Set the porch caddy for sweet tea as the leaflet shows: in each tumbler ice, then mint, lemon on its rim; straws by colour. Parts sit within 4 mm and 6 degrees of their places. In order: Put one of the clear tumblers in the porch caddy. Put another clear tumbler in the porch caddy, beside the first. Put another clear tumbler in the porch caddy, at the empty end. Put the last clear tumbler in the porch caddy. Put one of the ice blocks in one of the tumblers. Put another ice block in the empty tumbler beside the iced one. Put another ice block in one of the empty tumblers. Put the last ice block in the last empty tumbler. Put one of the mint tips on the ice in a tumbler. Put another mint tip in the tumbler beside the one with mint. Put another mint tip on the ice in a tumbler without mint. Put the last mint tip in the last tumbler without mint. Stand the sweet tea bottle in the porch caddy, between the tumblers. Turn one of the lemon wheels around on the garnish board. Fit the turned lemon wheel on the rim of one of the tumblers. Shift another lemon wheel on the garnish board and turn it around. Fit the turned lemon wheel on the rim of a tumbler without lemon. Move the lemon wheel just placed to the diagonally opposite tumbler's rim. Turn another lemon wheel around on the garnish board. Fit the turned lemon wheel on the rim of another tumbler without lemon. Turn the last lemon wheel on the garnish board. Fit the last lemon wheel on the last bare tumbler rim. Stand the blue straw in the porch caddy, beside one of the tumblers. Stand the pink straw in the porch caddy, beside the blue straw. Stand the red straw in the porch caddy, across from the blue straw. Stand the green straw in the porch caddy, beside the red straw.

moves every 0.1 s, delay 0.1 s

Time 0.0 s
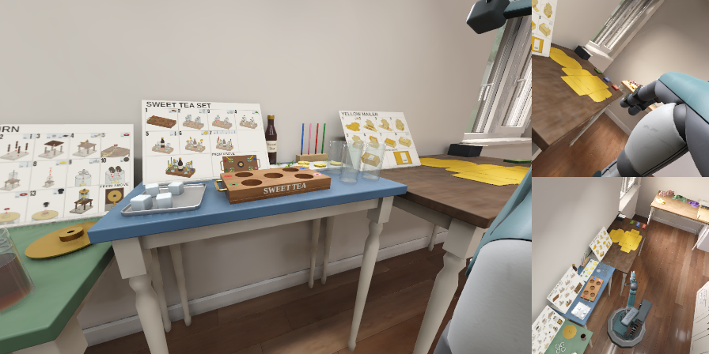C517 R592497310538588529575452546096t515488623i521606624m504606625e522546258 E489517

hold
R500499500
R500497500e500497500
R500493500e499493500
R500490500e499489499
R500487500e499486499
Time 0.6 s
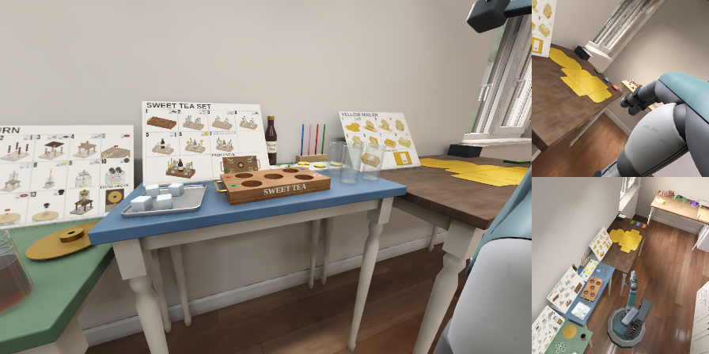C517 R592497310538588529575452546096t515488623i521606624m504606625e522546258 E489517

R500484500e500483500
R500480500e501481500
R500478500e502479502
R500475500e506478504
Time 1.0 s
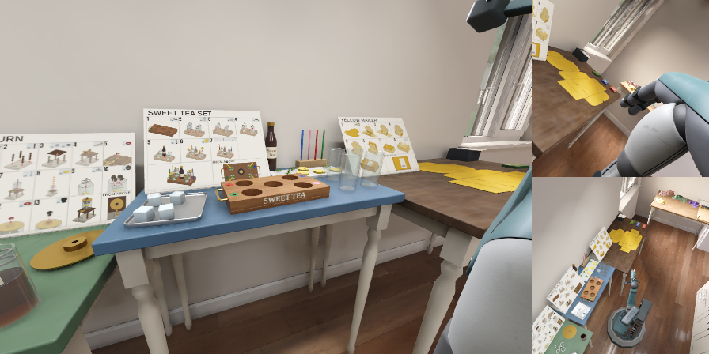C517 R592496310538588529575452546096t515488623i521606624m504606625e522546258 E489517

R501475500e507478504
R501478501e502479501
R500479500e500479500
R500479500e500479500
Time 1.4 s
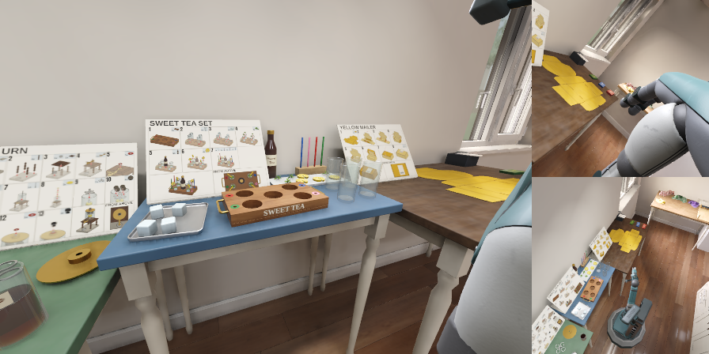C517 R592495310538588529575452546096t515488623i521606624m504606625e524546259 E489517

R500479500e500479500
R500479500e499479500
R500479500e500479500
R500480500e499479499
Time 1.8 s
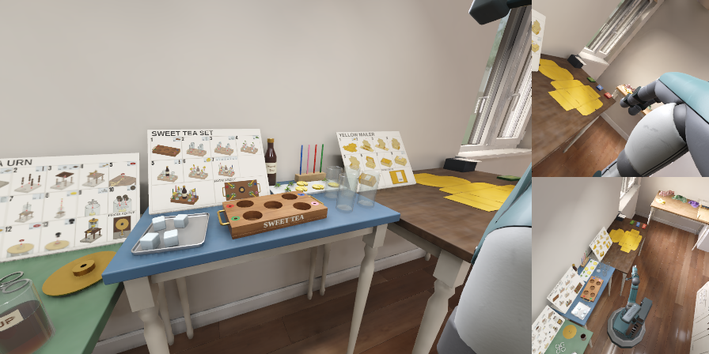C517 R592495310538588529575452546096t515488623i521606624m504606625e524545259 E489517

R500479500e500479500
R500479500e500479500
R500480500e499479499
R500479500e500479500
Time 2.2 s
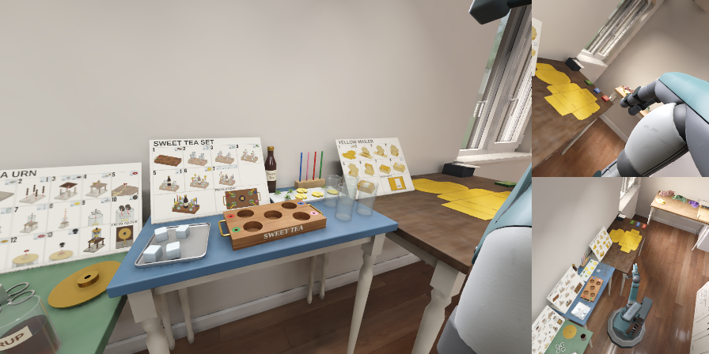C517 R592495310538588529575452546096t515488623i521606624m504606625e524545259 E489517

R500478500e500479500
R501479500e499479499
R500478500e500478500
R500478500e500478500
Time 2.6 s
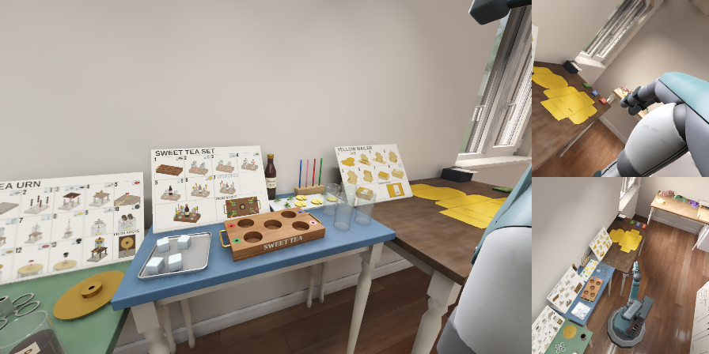C517 R592495310538588529575452546096t515488623i521606624m504606625e524546259 E489517

R500479500e499479499
R500478500e500479500
R500479500e500479500
R500480500e499479499
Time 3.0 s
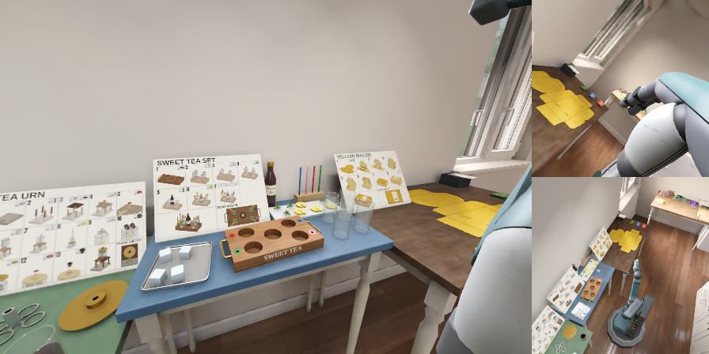C517 R592495310538588529575452546096t515488623i521606624m504606625e524545259 E489517

R500480500e498479499
R500479500e500479500
R500479500e500479500
R500478500e501479500
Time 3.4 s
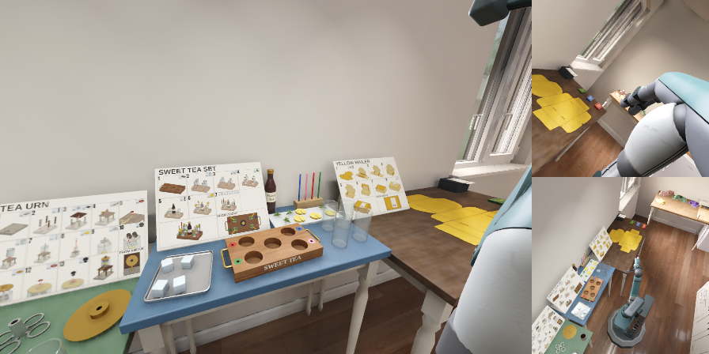C517 R592495310538588529575452546096t515488623i521606624m504606625e524546259 E489517

R500478500e501478501
R500480500e499479499
R500480500e499479499
R500480500e499479499
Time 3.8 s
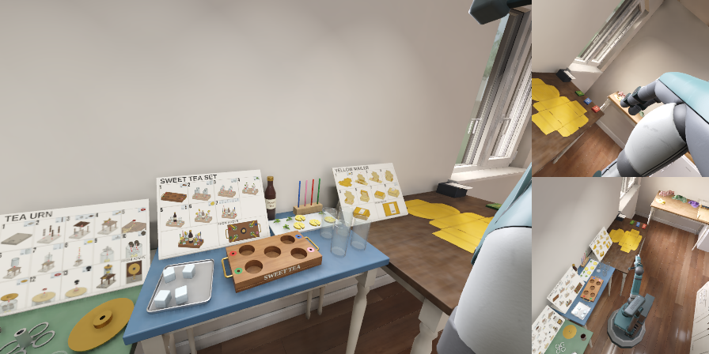C517 R592495310538588529575452546096t515488623i521606624m504606625e524546259 E489517

R501478501e501479501
R500479500e500479500
R500480500e499479500
R500479500e500479500
